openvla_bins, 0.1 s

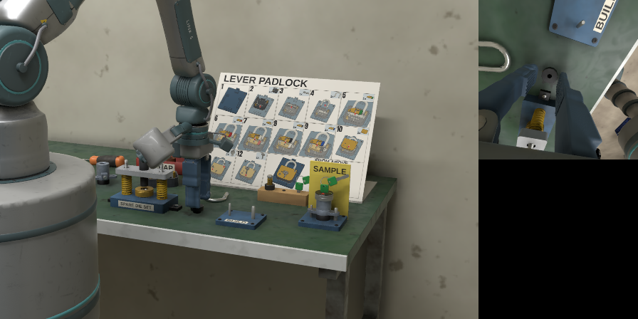R -100 92 1611, -1 97 25, -36 23 -91, 36. Base. Camera 518, 1 -97 -25

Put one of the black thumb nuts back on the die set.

128 131 130 128 128 128 103 128 128 128
